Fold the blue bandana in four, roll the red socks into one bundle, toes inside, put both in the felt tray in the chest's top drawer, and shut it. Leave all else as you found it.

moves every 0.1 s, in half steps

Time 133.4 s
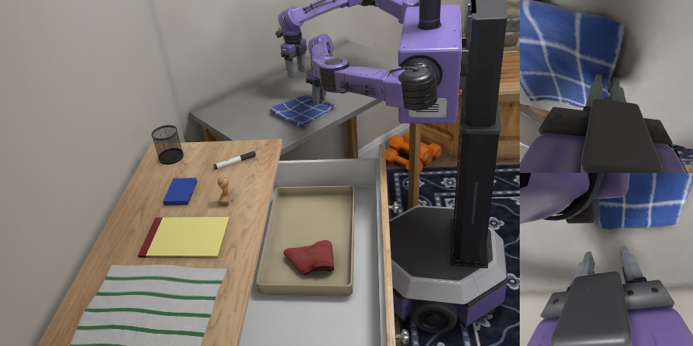C534 R503730741499600500429499430050e585672775 L521753720488599491578515560017e535689644

L471516485
L473514484498500502495
hold
hold
L479512485
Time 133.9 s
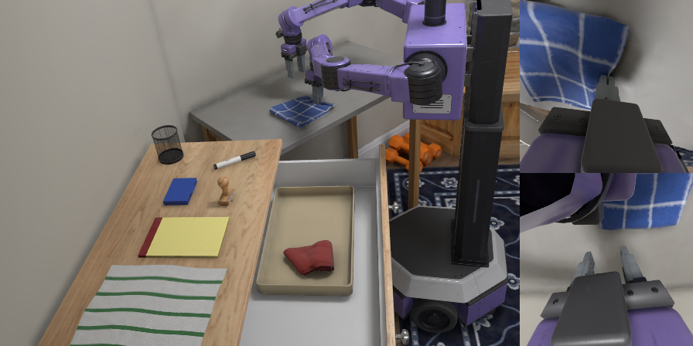C534 R503731740499600500429500430050e580672772 L519753719487599491578516560002e532689641

hold
hold
hold
hold
hold
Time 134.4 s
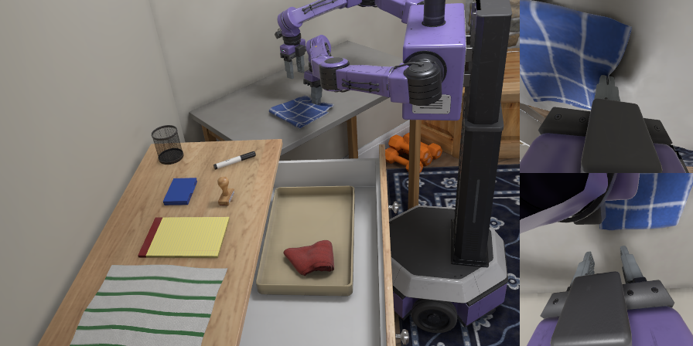C534 R502731740499600500429500429050e579672772 L518753718487599491578516560002e532689640

L496504499502500500500
L505496503503500495520
L513478508505498493500
R502504500 L531462513509496490517
R513512496498502502500 L537448504507494493500
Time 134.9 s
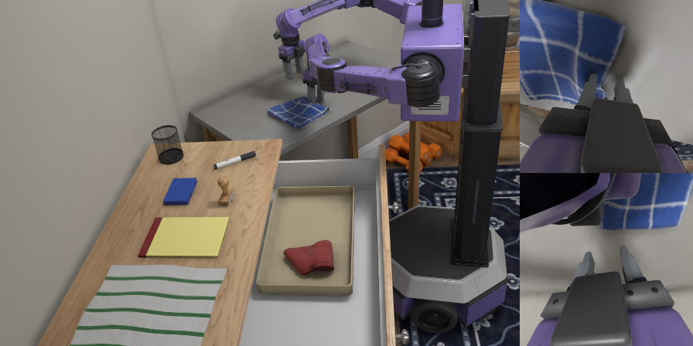C534 R501731739500600500429500429050e580672772 L518751718491599493578511561037e531687640

R529524491497504505500 L546450494505494493505e477474473
R544540484493508507500 L548464484503494495500
R552550483491508508500 L547478480502494498500
R554550485491508508500 L541488481
R547542488493506507500 L538492485500496500500
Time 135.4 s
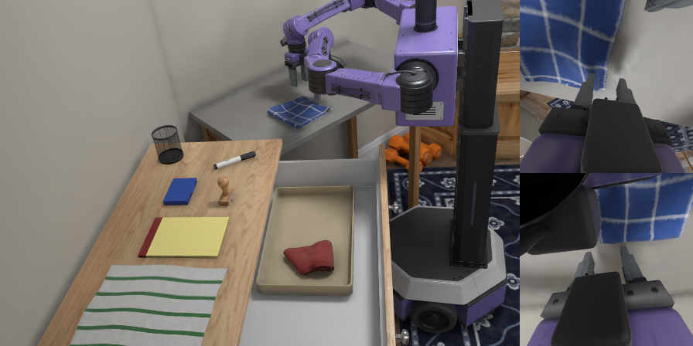C534 R506738734497600497426496432050e589675778 L526743714495600497576505565042e529682637

R531526491 L523498490
L509502492500498498500
hold
hold
hold
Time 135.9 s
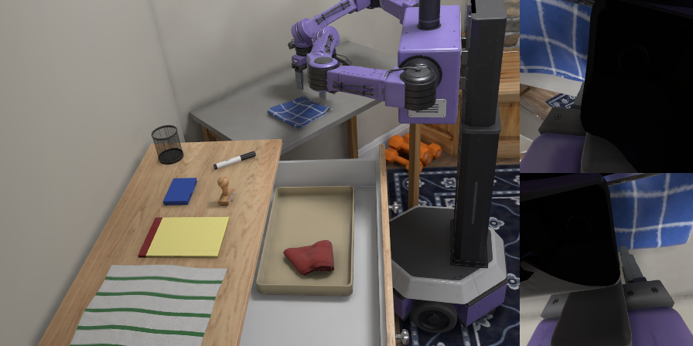C534 R511741733494600496425493434050e590676778 L529743712495600497575505566042e527681634

hold
R500502502500502500500 L498502500
hold
R505502503
hold
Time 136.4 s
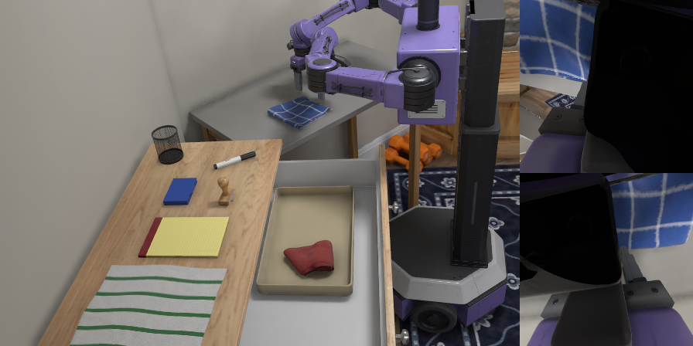C534 R509741733495600496425493434050e590676778 L528743712496600497575505566042e526681634

R507502505
hold
hold
R510504511 L507500507
R508504513 L507500507
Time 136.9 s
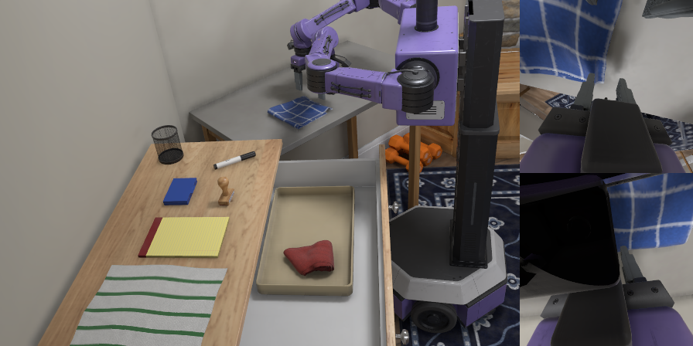C534 R510741733494600496425493435050e592676779 L528743712496600497575505566042e527681635

R508506513
R508504511 L505502505
R508504509 L503502506
R505504507
hold
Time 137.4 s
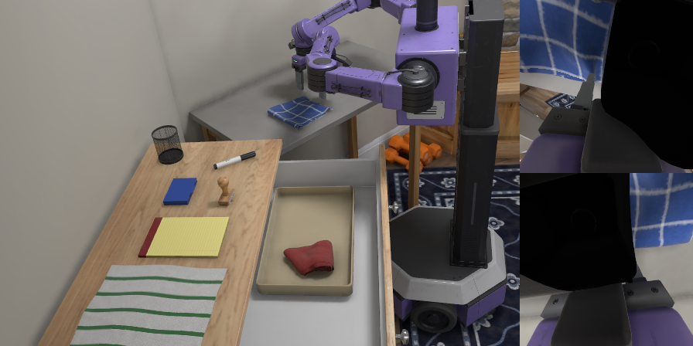C534 R511741734494600496425493435050e593676780 L529743712496600497575505566042e528681636

hold
R499516496500502498495 L497510494498498500505
R494528489500504498492e438494472 L491520485496498503508e470516452
R491540483500506498500e430510467 L488532480496496503500
R491546485500506498500 L489540482496496503500
